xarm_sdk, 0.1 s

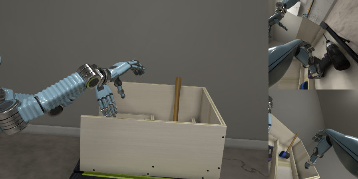R 790 6 385, 50 32 -81, 39 75 54, 108, tips 16 23 126, 25 156 127, 6 155 128, -11 156 123, -28 155 104. L 679 273 146, 41 6 -91, -18 98 -1, 104, tips 16 -29 127, 25 -149 127, 6 -150 127, -11 -150 122, -27 -151 107. Camera 845 -1380 766, -2 96 -28, 100 4 6
right.set_servo_cartesian([790.4, 6.3, 384.5, 146.3, 14.3, 143.3])
right.set_gripper_position(850)
right.move_thumb(16.3, 23.0, 126.5)
right.move_index(24.9, 155.6, 127.1)
right.move_middle(5.9, 155.0, 127.8)
right.move_ring(-11.1, 155.9, 122.6)
right.move_little(-27.8, 154.5, 104.2)
left.set_servo_cartesian([678.9, 272.8, 145.5, -179.3, 24.6, -169.6])
left.set_gripper_position(819)
left.move_thumb(16.1, -28.7, 126.9)
left.move_index(24.7, -149.2, 127.2)
left.move_middle(6.5, -149.5, 127.3)
left.move_ring(-11.5, -149.7, 122.5)
left.move_little(-26.9, -150.7, 107.2)

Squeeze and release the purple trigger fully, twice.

right.set_servo_cartesian([790.0, 7.2, 385.0, 146.3, 14.3, 143.3])
right.move_thumb(16.1, 22.0, 125.8)
right.move_index(24.8, 155.6, 127.1)
right.move_middle(5.9, 155.6, 127.7)
right.move_ring(-11.0, 155.8, 122.6)
right.move_little(-27.9, 155.9, 103.6)
left.set_servo_cartesian([657.3, 291.1, 181.0, -177.7, 29.8, -163.2])
left.set_gripper_position(822)
left.move_thumb(16.1, -28.3, 126.8)
left.move_index(24.7, -149.4, 127.1)
left.move_middle(6.4, -149.7, 127.3)
left.move_ring(-11.4, -149.9, 122.4)
left.move_little(-27.2, -152.9, 106.0)
